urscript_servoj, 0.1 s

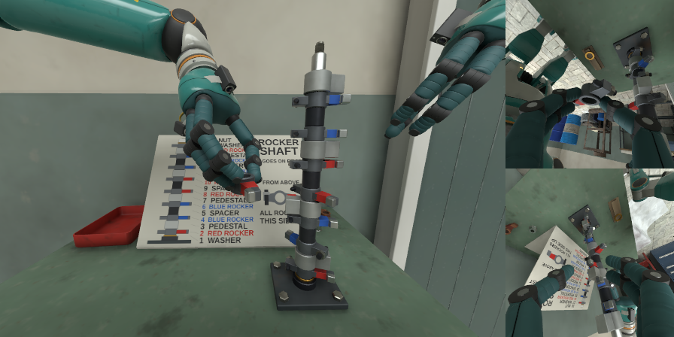R joints -22 117 56 118 134 -55 -117, 425 -205 279, 12 56 -82, -89 42 16, 43, tips 0 -30 145, 12 29 146, -12 30 146. L joints 117 59 -83 106 -47 69 31, 389 12 219, -42 -41 -81, 81 -58 -13, 26, tips 0 20 146, 12 -19 145, -12 -28 146. Torso joints 383. Base. Head 0 11. Camera 189 0 263, 98 0 -19, 0 -100 0
servoj([-0.3885, 2.0451, 0.9830, 2.0618, 2.3439, -0.9662, -2.0351]) # right
rq_move(169) # right
set_thumb([0.000, -0.030, 0.145]) # right
set_index([0.012, 0.029, 0.146]) # right
set_middle([-0.012, 0.030, 0.146]) # right
servoj([2.0489, 1.0254, -1.4427, 1.8522, -0.8287, 1.2038, 0.5359]) # left
rq_move(202) # left
set_thumb([0.000, 0.020, 0.146]) # left
set_index([0.012, -0.019, 0.145]) # left
set_middle([-0.012, -0.028, 0.146]) # left
set_torso([0.383])
set_base([0.000, 0.000, 0.0000])
set_head([0.0001, 0.1901])

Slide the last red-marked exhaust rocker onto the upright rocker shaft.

servoj([-0.3873, 2.0445, 0.9836, 2.0623, 2.3430, -0.9674, -2.0337]) # right
rq_move(168) # right
set_thumb([0.000, -0.031, 0.145]) # right
set_index([0.012, 0.029, 0.147]) # right
servoj([2.1408, 1.0785, -1.4208, 1.8821, -0.7775, 1.1728, 0.7137]) # left
rq_move(232) # left
set_thumb([0.000, 0.007, 0.141]) # left
set_index([0.012, -0.003, 0.139]) # left
set_middle([-0.012, -0.027, 0.146]) # left
